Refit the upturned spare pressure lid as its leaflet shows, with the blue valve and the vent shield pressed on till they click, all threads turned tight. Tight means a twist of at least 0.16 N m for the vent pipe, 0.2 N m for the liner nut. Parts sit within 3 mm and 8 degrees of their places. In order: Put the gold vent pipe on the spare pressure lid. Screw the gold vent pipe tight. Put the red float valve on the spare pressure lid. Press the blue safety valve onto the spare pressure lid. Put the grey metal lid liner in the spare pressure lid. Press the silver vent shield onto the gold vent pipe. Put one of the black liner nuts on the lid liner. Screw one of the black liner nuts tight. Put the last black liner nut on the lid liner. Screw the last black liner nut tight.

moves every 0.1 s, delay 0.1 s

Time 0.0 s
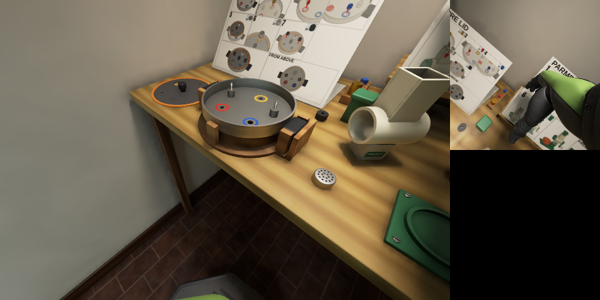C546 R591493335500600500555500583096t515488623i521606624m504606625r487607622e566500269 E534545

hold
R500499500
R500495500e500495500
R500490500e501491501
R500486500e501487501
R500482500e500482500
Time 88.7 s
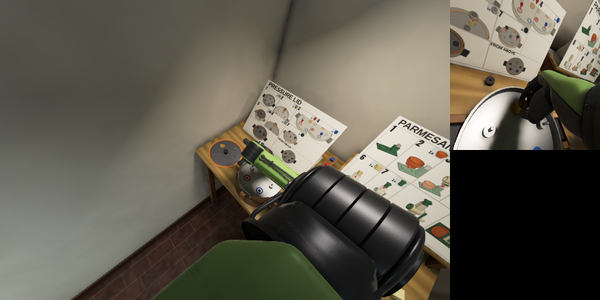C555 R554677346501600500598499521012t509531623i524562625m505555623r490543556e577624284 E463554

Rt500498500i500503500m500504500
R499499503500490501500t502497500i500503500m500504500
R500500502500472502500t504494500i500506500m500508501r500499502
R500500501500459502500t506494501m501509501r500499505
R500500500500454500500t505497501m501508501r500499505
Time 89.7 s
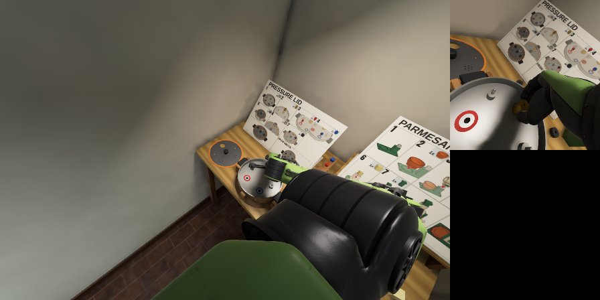C555 R554677347501600502536498593030t514524624i524569625m507569625r490540565e600605279 E463554

hold
R500500500500500500500
Rt500505500i500495500m500495500
hold
Ri500494500m500495500
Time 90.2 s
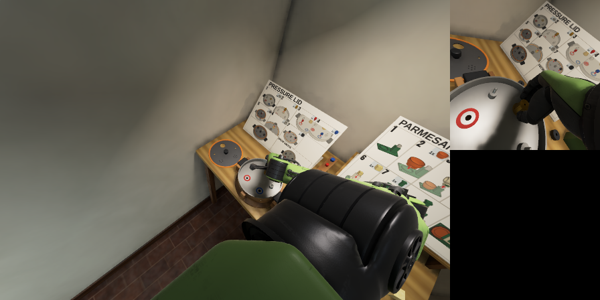C555 R554677347501600502535498594025t515527624i524567626m507567625r490540566e601604279 E463554

Rt500499500i500494500m500495500
Ri500494500m500495500
Ri500499500m500495500
Rt501512498i499494498m499496498r500500499
Rt502523493i498490496m499492495r500500497
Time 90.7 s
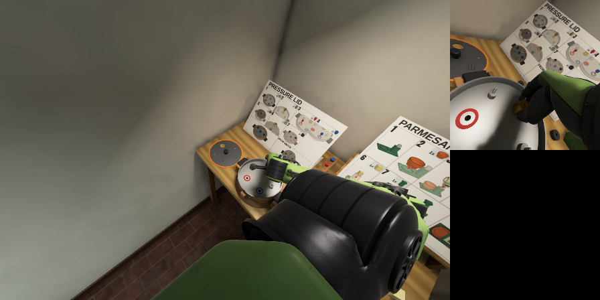C555 R554677346501600502535498594020t515526624i524561626m507561626r490540566e601604279 E463554

Rt503531488i497485494m499488493
Rt503529489r500500497
R500500500500503500500t503529489i497484494m500487494r500500497
R500500500499508500500
R500500500499512500500r500500497
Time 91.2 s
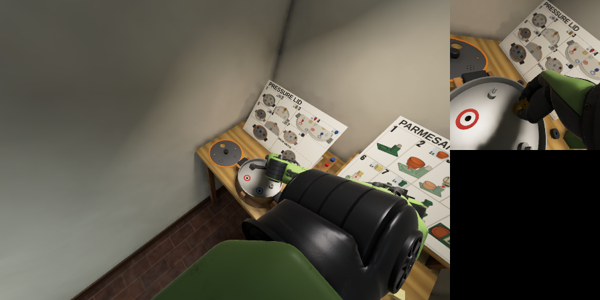C555 R554677346501600502538498592016t515529624i524560625m507560625r490540561e601605279 E463554

R500500500499514500500
R500500500499514500500r500501497
R500500500499514501500
R500500499500513501500
R501500499500514501500t509529489i497487495r500501499
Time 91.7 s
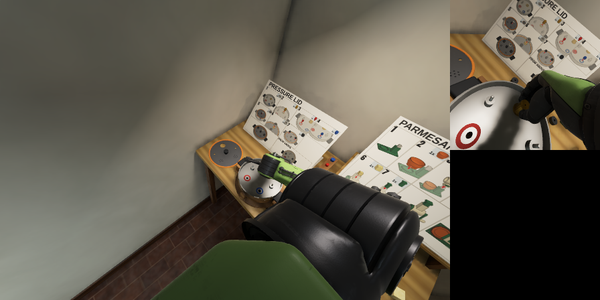C555 R554677347500600501560499580015t510530624i525559625m507561625r490541557e595611278 E463554

R501500499499514500500
R500500499499514500500
R500500499499514500500t513529489m498485493r500501499
R501500500500514500500
R501500500500514500500t516530489m498484493
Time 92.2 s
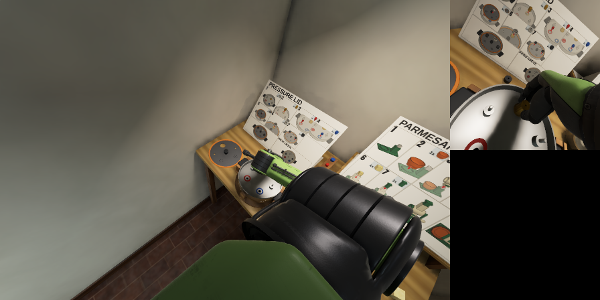C555 R554677346500600500577500564014t507530623i525557625m508562625r490543556e589617279 E463554

R500500499500515500500t518530489
R500500499500515500500t519530488
R500500500500515500500t521530488m497483492
R500500500500515499500t523530488
R500500500500515499500
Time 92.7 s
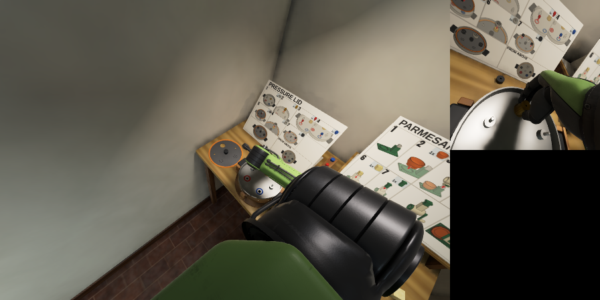C555 R554677346500600500591500542012t504531623i525555624m507561625r490543555e583621281 E463554

R499500501501514500500t524530488i496488495m499486494
R498500502501514499500i495485494m500489495
R497499504501511500500i495482492m500495497
R497500506500506500500i496480491m500500499
hold
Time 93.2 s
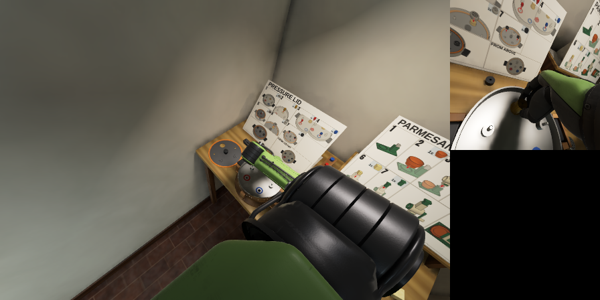C555 R554677346501600500598499521009t510533623i524561626m506552621r490543555e577623284 E463554

hold
Ri494479491m500499500
Rt510514495i496489496
R498499506t500499500i501500500m500501500
Rt501498500i501501500m500502500
